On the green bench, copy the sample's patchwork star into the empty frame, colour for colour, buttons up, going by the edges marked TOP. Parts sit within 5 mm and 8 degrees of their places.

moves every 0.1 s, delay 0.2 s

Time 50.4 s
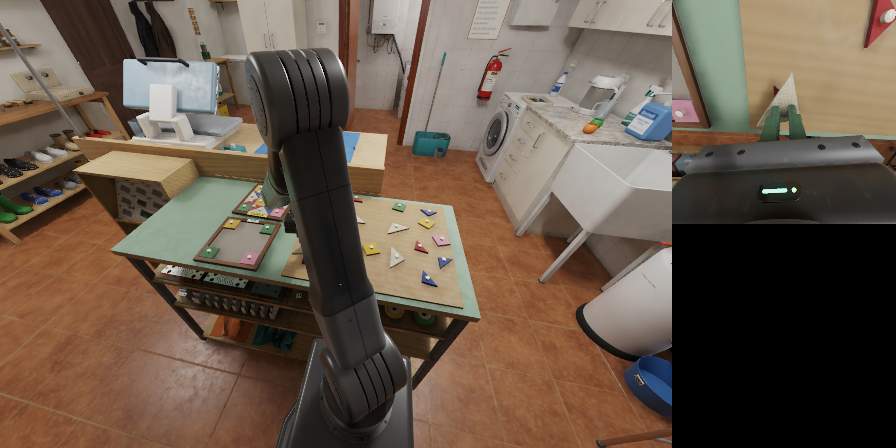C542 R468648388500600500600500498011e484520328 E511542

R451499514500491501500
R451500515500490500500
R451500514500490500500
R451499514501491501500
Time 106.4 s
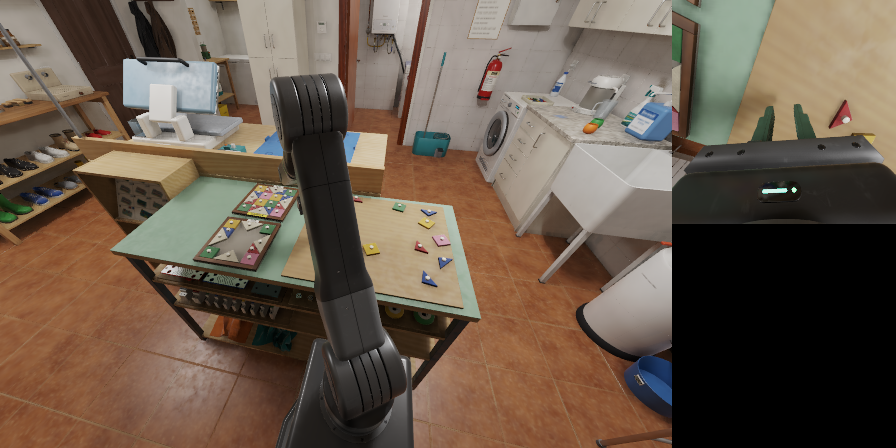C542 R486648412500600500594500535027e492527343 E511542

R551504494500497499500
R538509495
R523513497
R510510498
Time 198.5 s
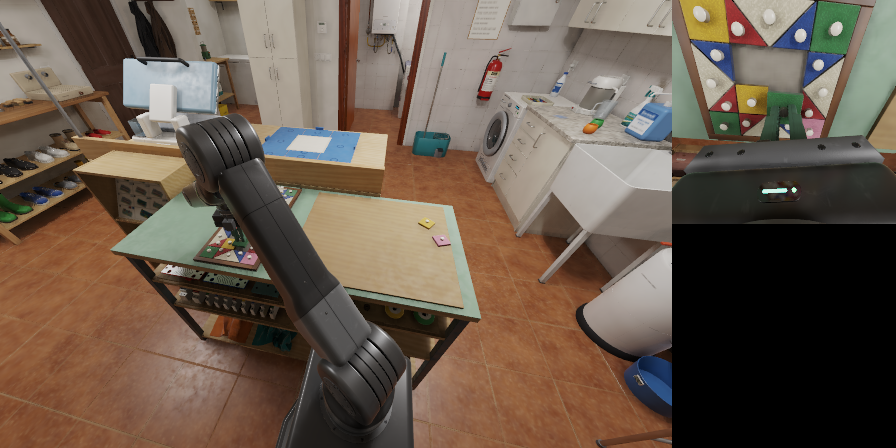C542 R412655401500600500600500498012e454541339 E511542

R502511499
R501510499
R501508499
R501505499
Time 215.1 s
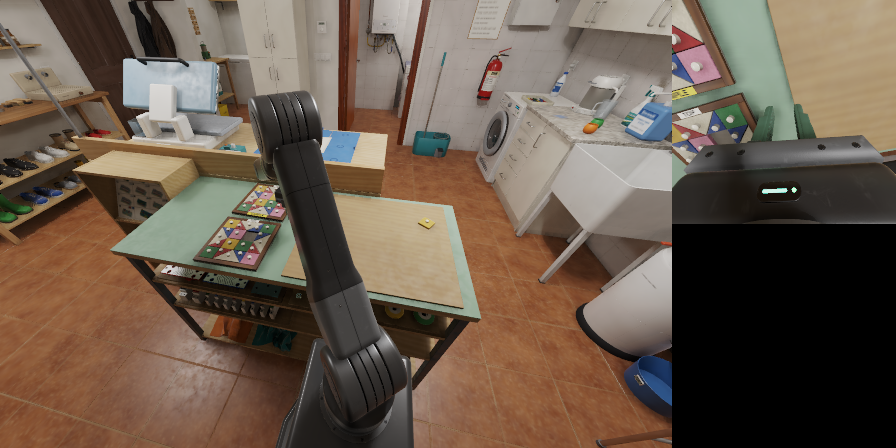C542 R462648421500600500592500462028e479534349 E511542

R554499503
R554499503
R554499504
R554499504
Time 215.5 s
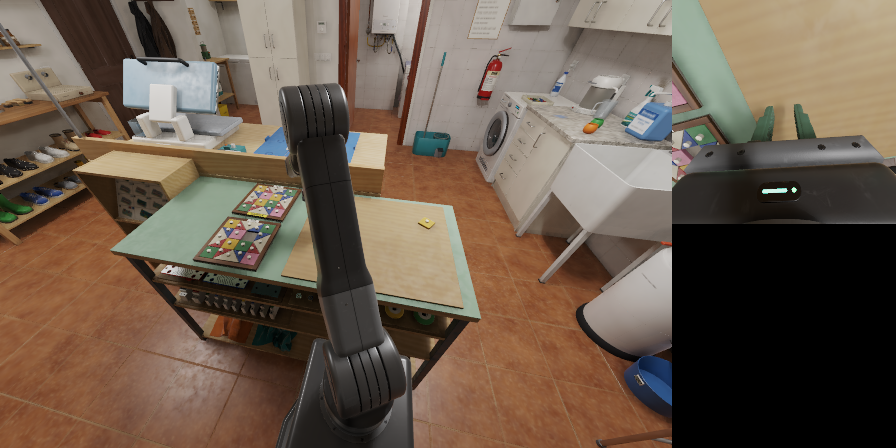C542 R486648423499600500592501462028e491532350 E511542

R554499503
R554499503
R554499504500499499500
R554500504
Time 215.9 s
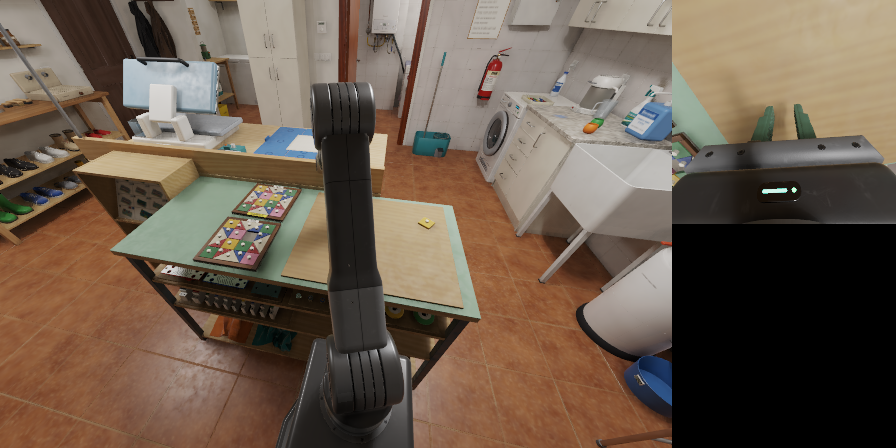C542 R510648425499600500592501462028e502532352 E511542

R554500503
R554499503
R553499503500500500500
R553499504
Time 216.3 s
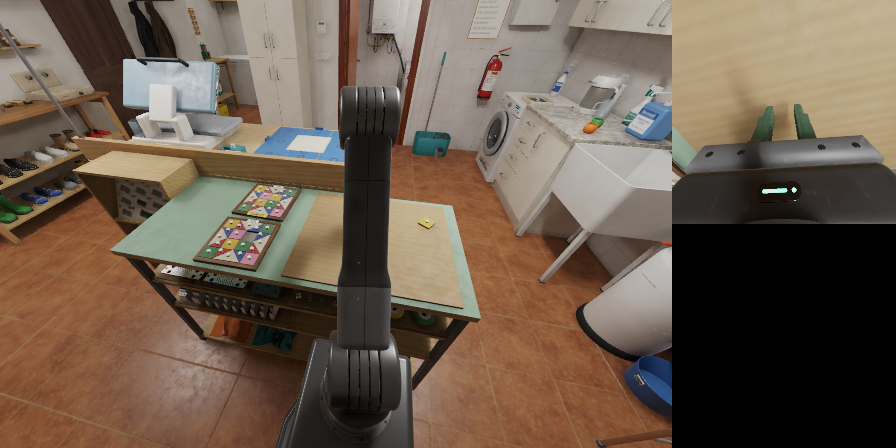C542 R534648427500600500593500463028e513534355 E511542

R553499504
R553500503
R553499504
R553500504
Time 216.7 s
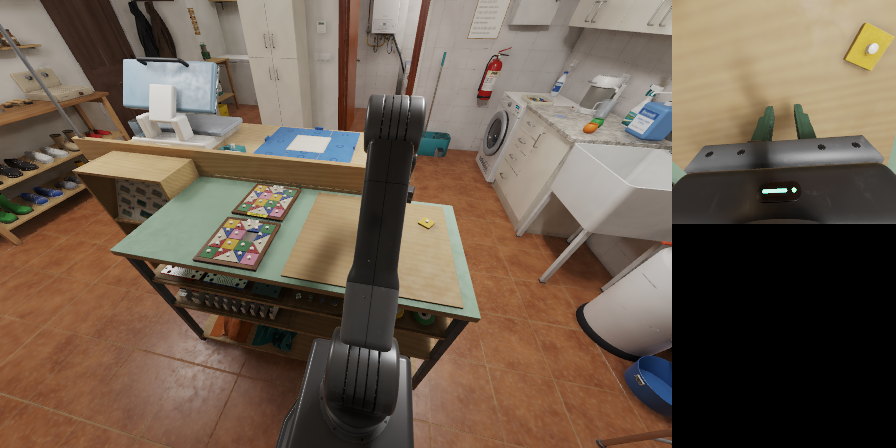C542 R560648429499600500593501463028e528540359 E511542

R553501503
R550504503
R536509502
R521514501
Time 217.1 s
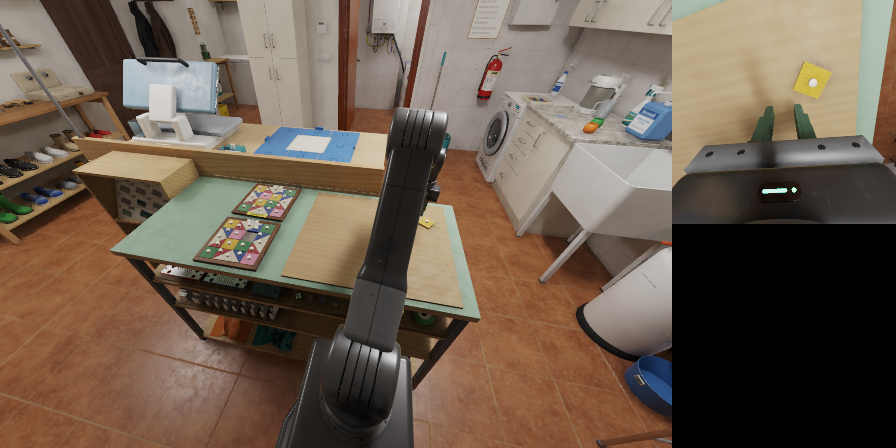C542 R584649431499600500593501463028e541548362 E511542

R509509501
hold
R499499499
hold
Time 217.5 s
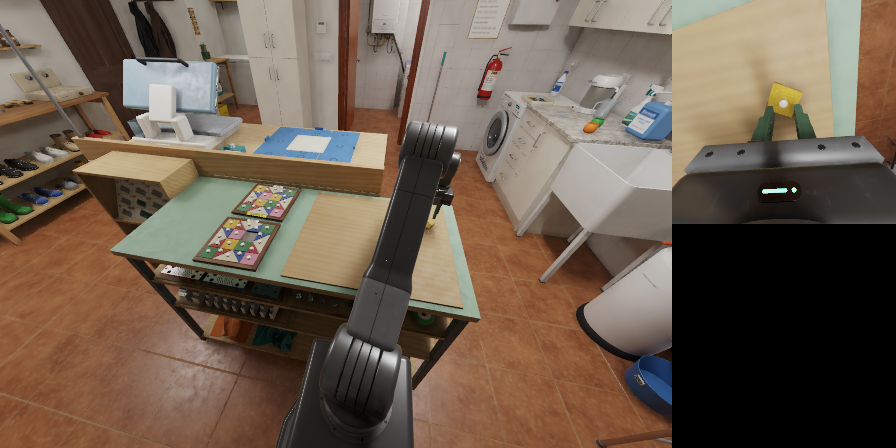C542 R592653432499600500593500463028e544552364 E511542

hold
hold
R498499500
R497499500
hold
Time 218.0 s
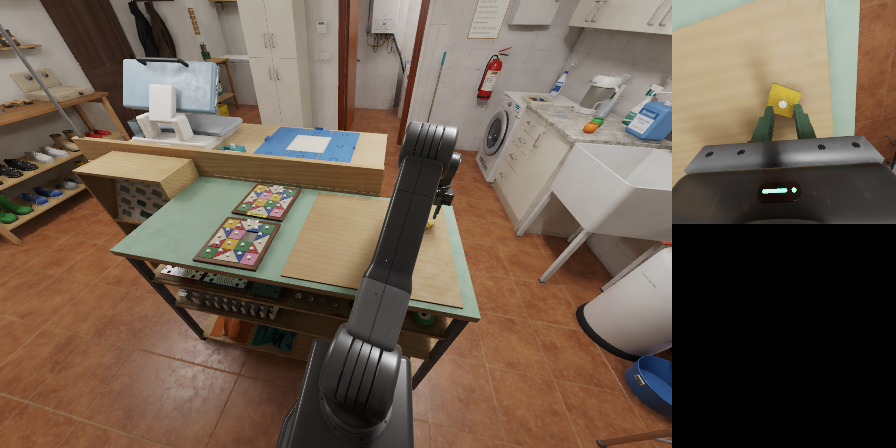C542 R592653432500600500593500463028e544552364 E511542

hold
hold
R500503499
R500507499
R500511499
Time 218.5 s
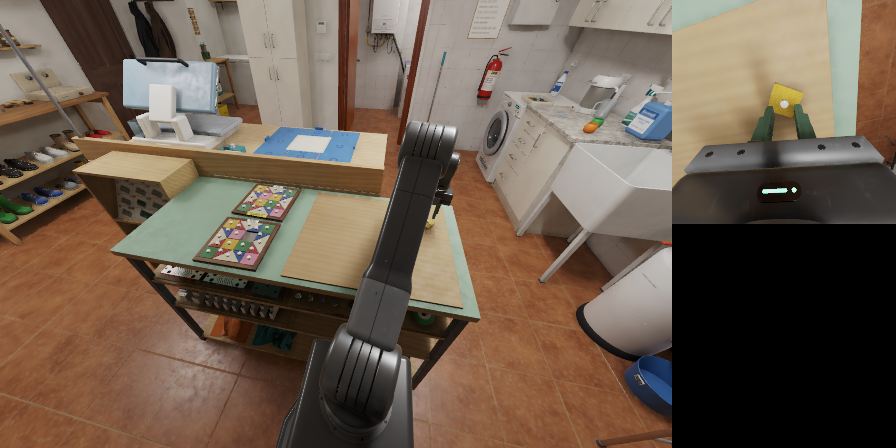C542 R591653432500600500593500463028e544552364 E511542

R500513499
R499511499
R499508499
R499504499
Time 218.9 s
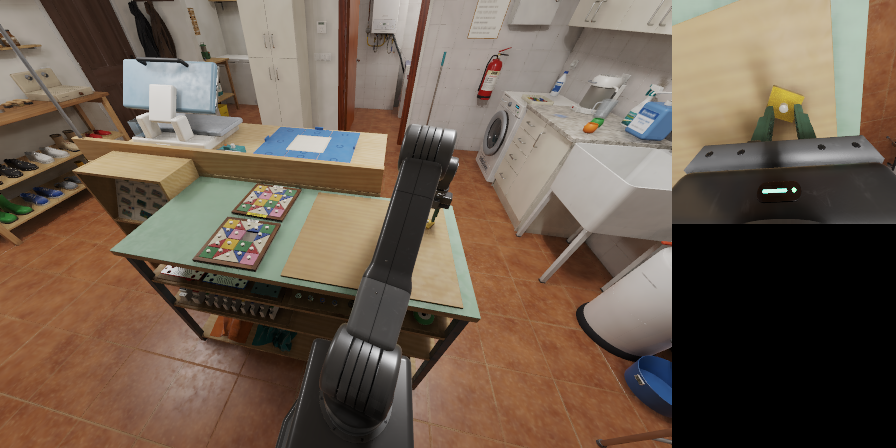C542 R592658432500600500593500463028e545554366 E511542

hold
hold
R499499500500499500472
hold
hold
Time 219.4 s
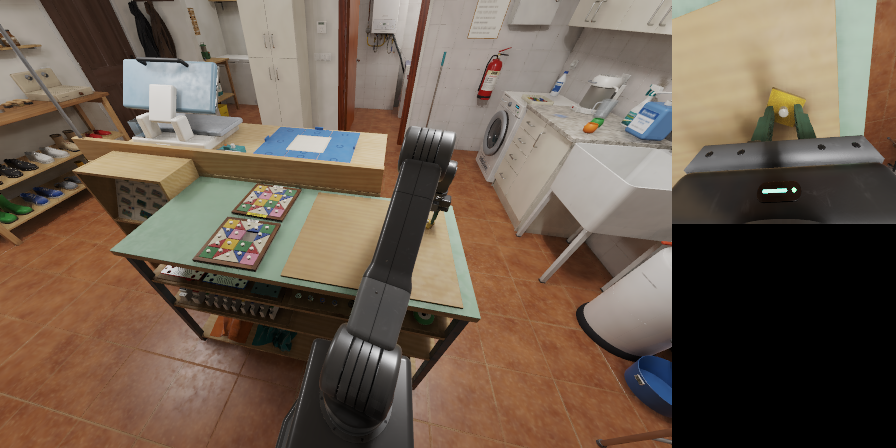C542 R592661432500600500593500463028e545555366 E511542

hold
hold
hold
hold
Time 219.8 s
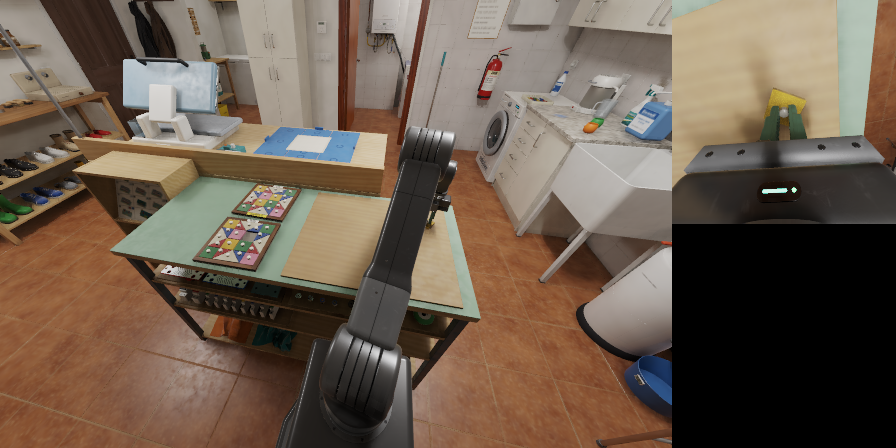C542 R592661432500600500593500464012e545555366 E511542

hold
R498487499
R494475498
R479471496500499500500
R464474495500498500500
R453483495500496500500
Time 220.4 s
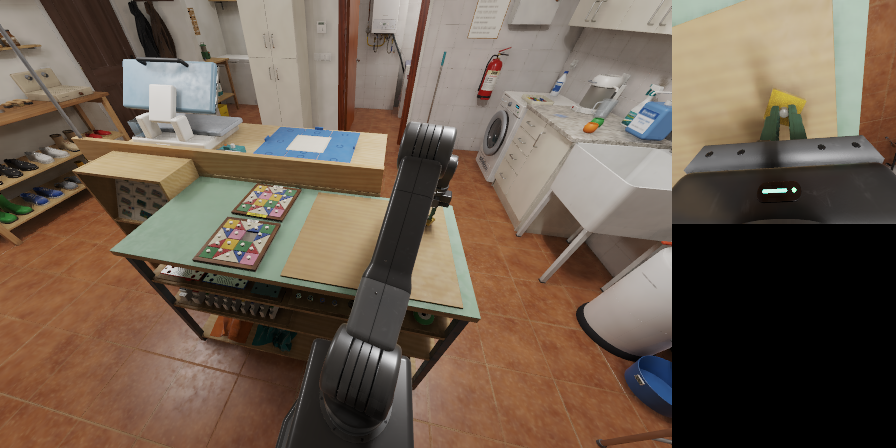C542 R590654431500600500593500464012e544552365 E511542

R447493494500495500500
R446498494500495500500
R446499494500495500500
R446499494500494500500
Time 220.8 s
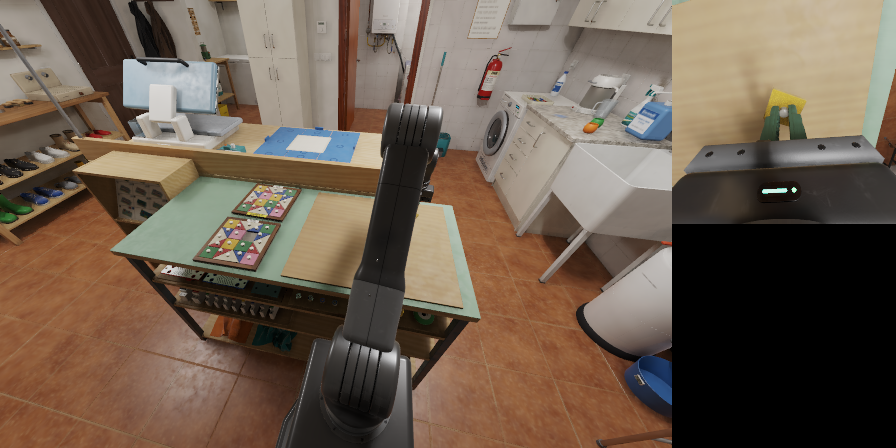C542 R569648429500600500595500469012e533542360 E511542

R446499494500494500500
R446499493500494501500
R447500493500494501500
R447499493500494500500
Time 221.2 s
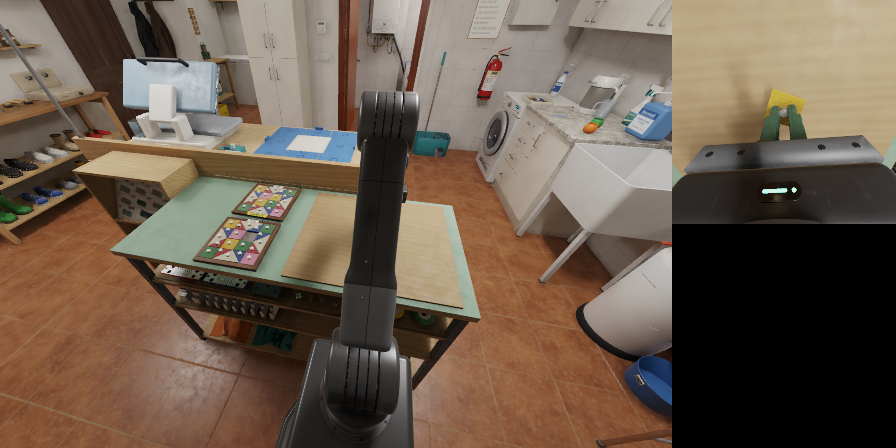C542 R542648427500600500598500479012e517535356 E511542

R446499494500494500500
R446499494500494501500
R447500494500495501500
R447500494500494500500
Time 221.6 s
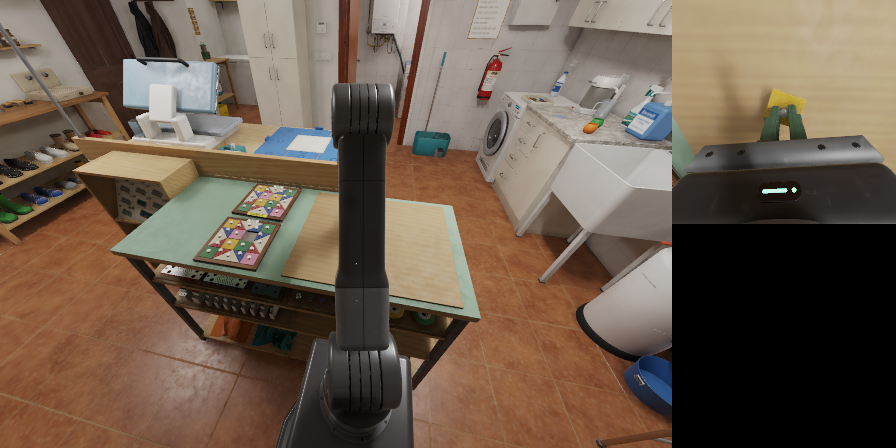C542 R519648425500600500599500488012e506532353 E511542

R447499493500494500500
R447499493500494501500
R447499494500494501500
R447499494500494500500
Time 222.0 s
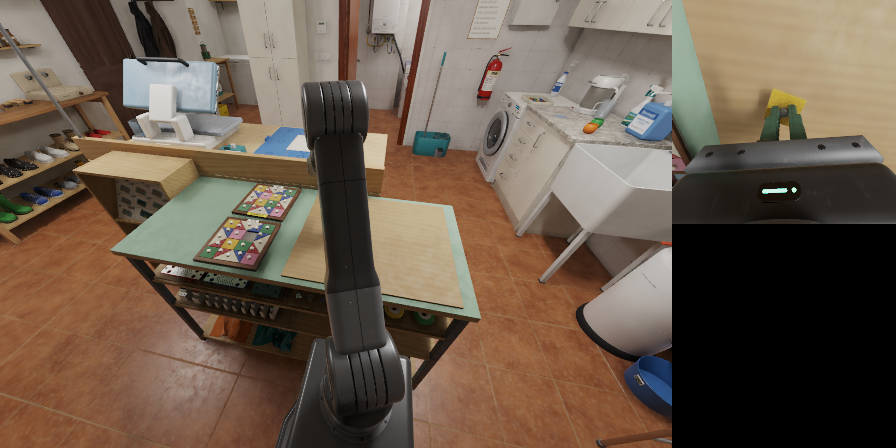C542 R495648422500600500600500497012e495531350 E511542

R447499493500495500500
R448499493500494501500
R448499494500494501500
R448500494500494501500
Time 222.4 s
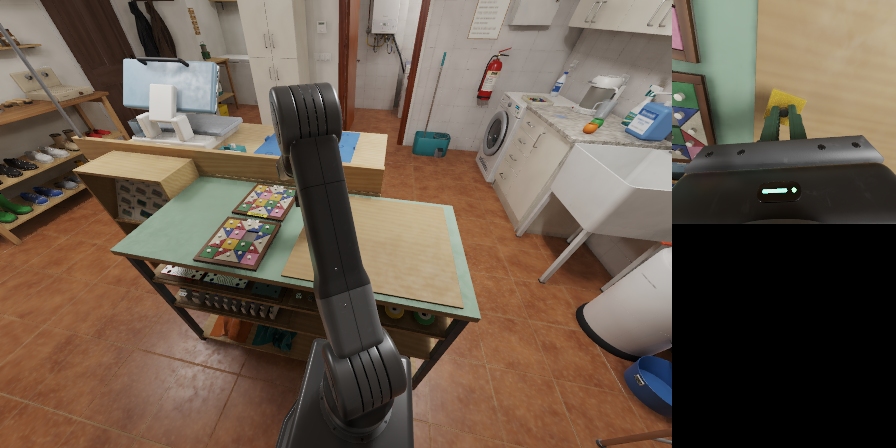C542 R474648420501600500600499504012e486532348 E511542

R447500493500494500500
R447499493500494500500
R448499493500494501500
R448499494500495501500
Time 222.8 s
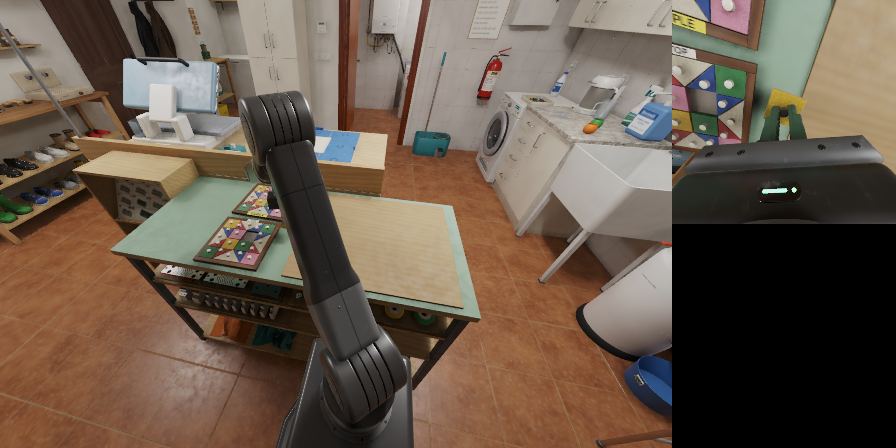C542 R451649418501600500599499514012e475535347 E511542

R448499494500495501500
R448503493500496500500
R452507493500497500500
R466513496
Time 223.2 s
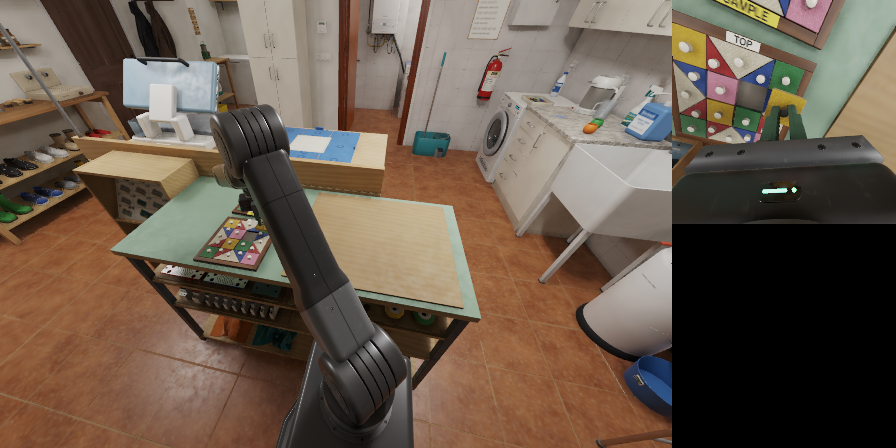C542 R425649415501600500598499522012e460541345 E511542

R482517497
R494511499
R499503499
hold
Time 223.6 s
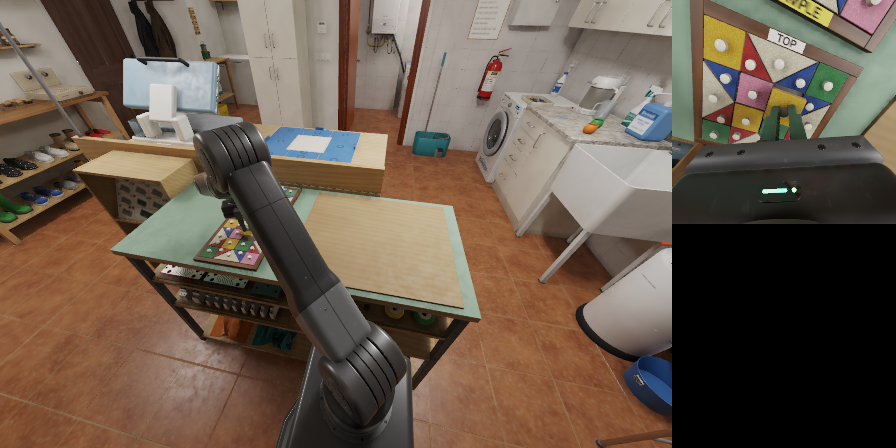C542 R415655414501600500597499523012e455546346 E511542

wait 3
R502499499
hold
R502498499
hold
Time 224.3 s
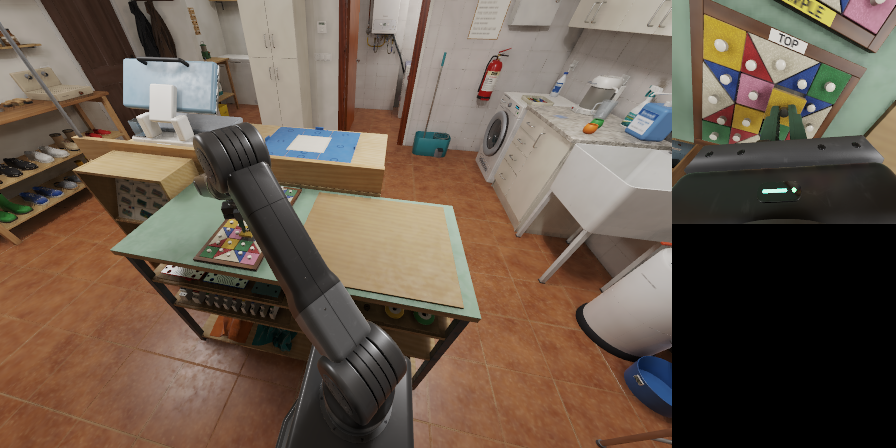C542 R415655414500600500597500523012e454547346 E511542

hold
hold
R501504498
R501508497500499500500
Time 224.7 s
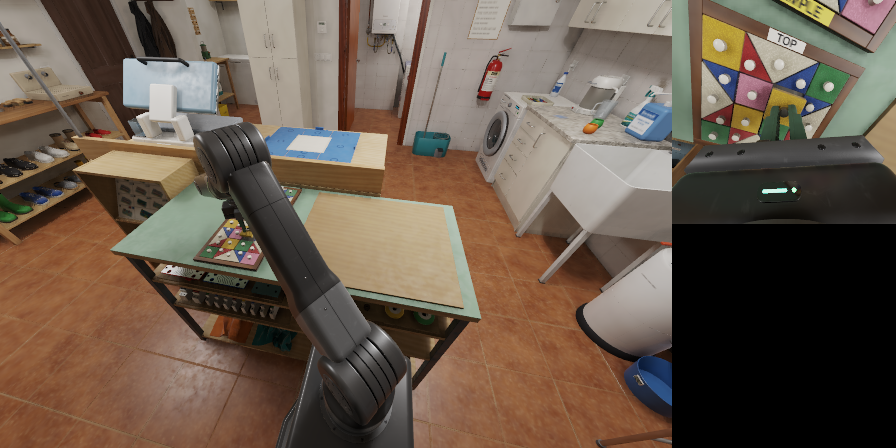C542 R415655414500600500597500523012e454547346 E511542

R500510498
R500510499
R500507499
R501504498
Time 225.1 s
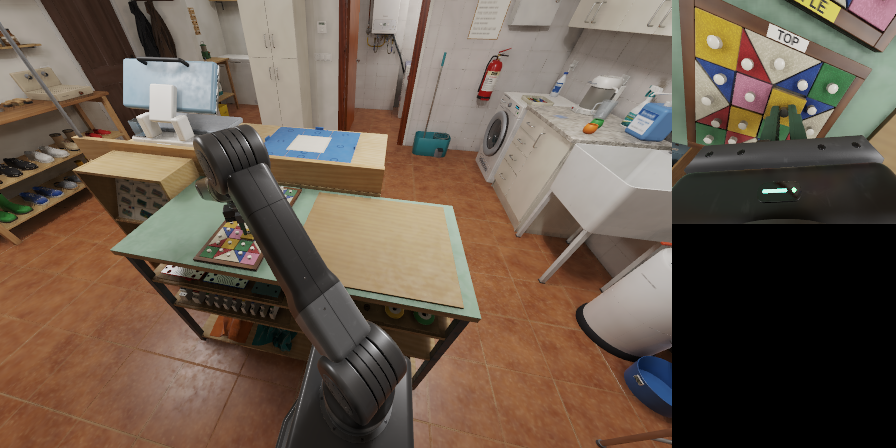C542 R415660414501600500597499524012e453549347 E511542

R501503498
R501502499
R501501499
hold
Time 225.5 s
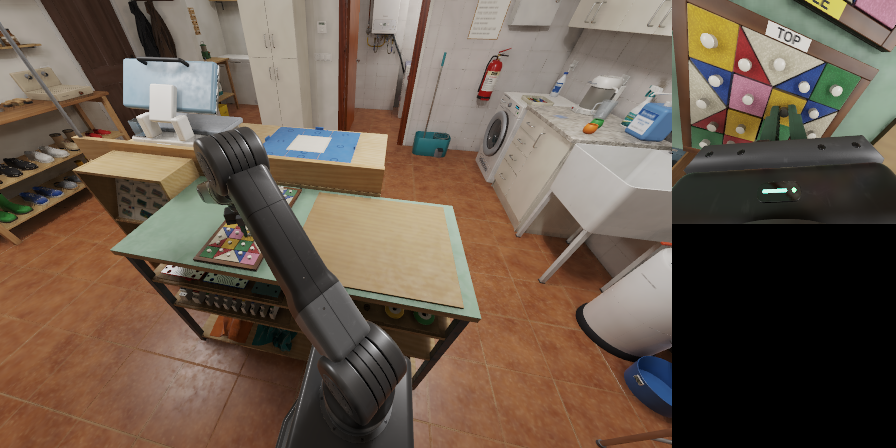C542 R415662414500600500597500524012e453549348 E511542

hold
R501500499501500500516
hold
R501500499500500500500
hold
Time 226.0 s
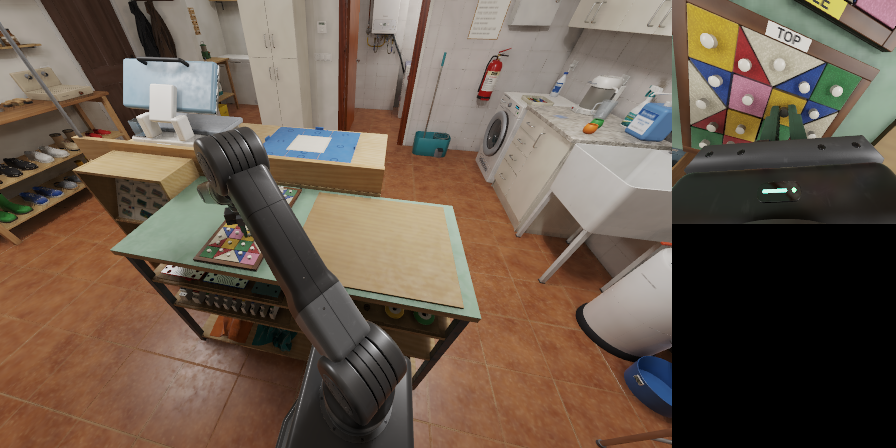C542 R415662414500600500597500524012e453549348 E511542

hold
hold
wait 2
R500485499
R500471499
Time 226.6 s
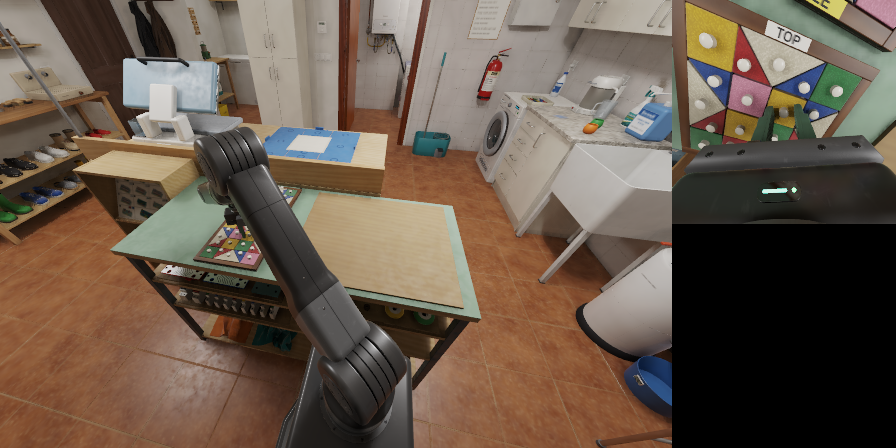C542 R415662414500600500597500524028e453549348 E511542

R498457499
R495450499
R492446499
R489446499
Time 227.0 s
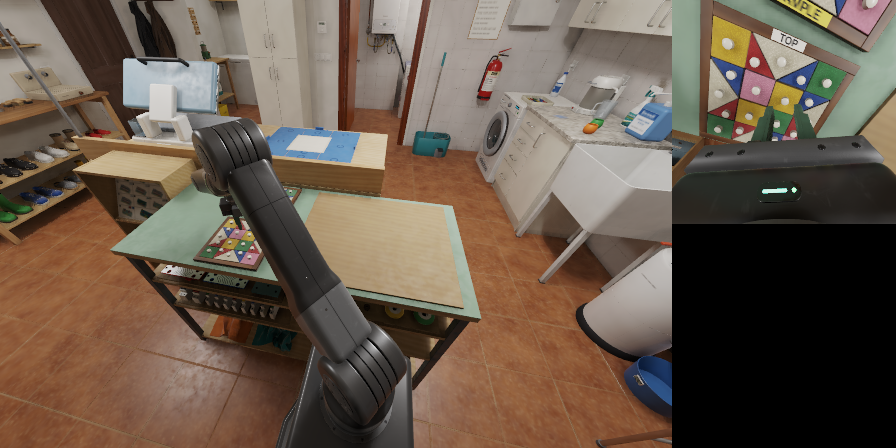C542 R414648414500600500597500524028e455545345 E511542

R488447499
R488449499
R490457499
R492467500
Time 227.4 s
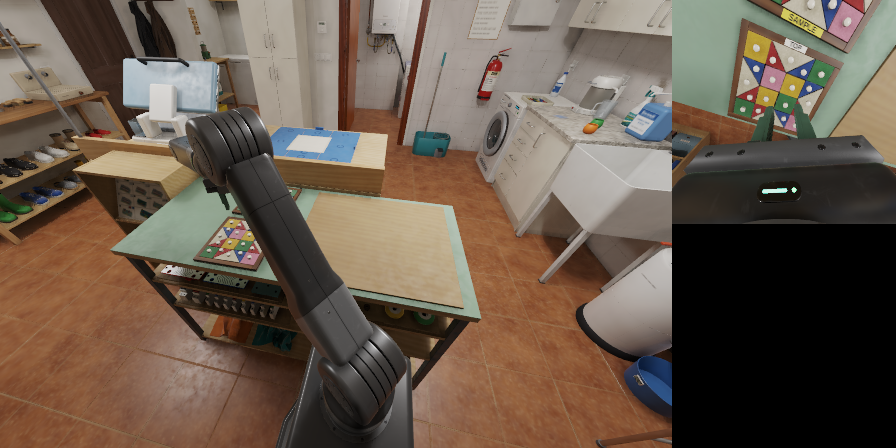C542 R408622414500600500597500524028e458538339 E511542

R496482499
hold
R501499499
hold
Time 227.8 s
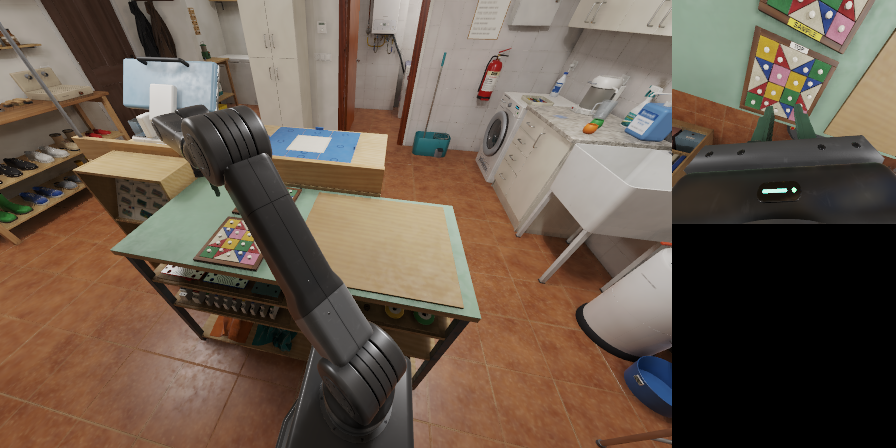C542 R406613414500600500597500524028e458538338 E511542

hold
hold
hold
hold
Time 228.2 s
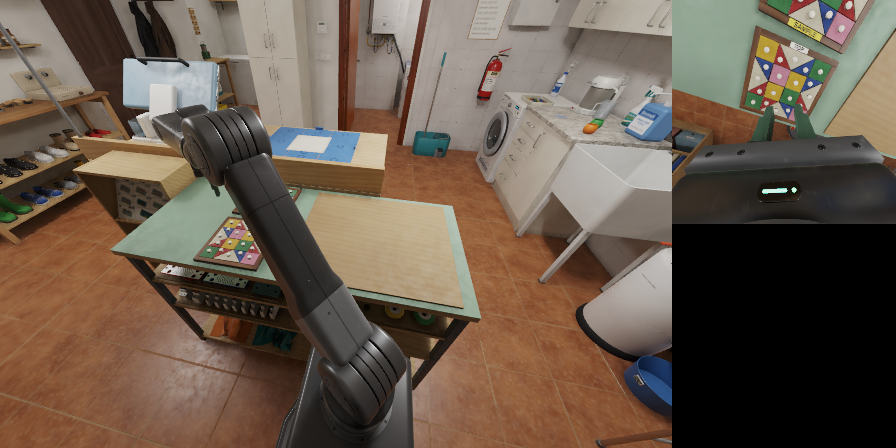C542 R406613414500600500597500524028e458538338 E511542

hold
hold
hold
